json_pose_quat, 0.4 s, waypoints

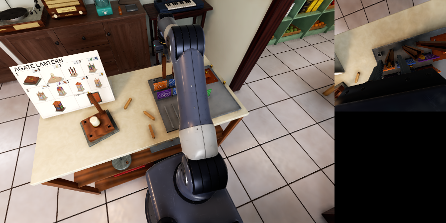R 716 -95 194, 17 0 -99, 0 -100 0, 42. Base. Camera 8 130 757, 51 -18 -84, -33 -94 0
{"arm": {"position": [0.716, -0.095, 0.194], "rotation": [0.001, -0.996, 0.000, -0.085], "gripper": 0.042}, "base": [0.000, 0.000, 0.000]}

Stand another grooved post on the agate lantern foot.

{"arm": {"position": [0.716, -0.095, 0.185], "rotation": [0.000, -0.996, 0.000, -0.086]}}
